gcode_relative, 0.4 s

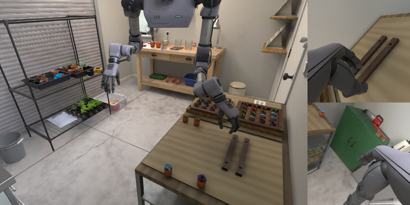R 259 -290 214, 0 -1 -100, 100 0 0, 96, tips 15 -12 123, 26 105 124, 5 106 125, -16 106 122, -40 102 103. L 406 339 95, 4 5 -100, -62 -78 -7, 36, tips 15 -21 124, 23 -72 125, 5 -72 125, -11 -40 66, -27 -38 59. Base. Camera 1174 149 622, -86 -19 -46, -21 98 -2

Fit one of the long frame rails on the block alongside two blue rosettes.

T2 G91 G1 X52.6 Y16.9 Z-9.5 A-0.1 B0.3 C15.6 S36.1
